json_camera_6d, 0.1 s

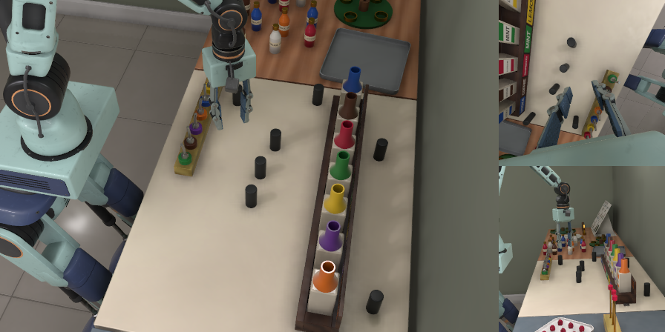R -39 -110 1305, 1 63 77, -94 28 -22, 48. Base. Camera 1903, 0 -63 -77
{"arm": {"position": [-0.039, -0.110, 1.305], "rotation": [0.352, 0.723, -0.594, -0.936, 0.276, -0.219], "gripper": 0.048}, "base": [0.000, 0.000, 0.000]}

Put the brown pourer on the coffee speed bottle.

{"arm": {"position": [-0.084, -0.117, 1.331], "rotation": [0.270, 0.746, -0.609, -0.963, 0.207, -0.173], "gripper": 0.048}, "base": [0.000, 0.000, 0.000]}
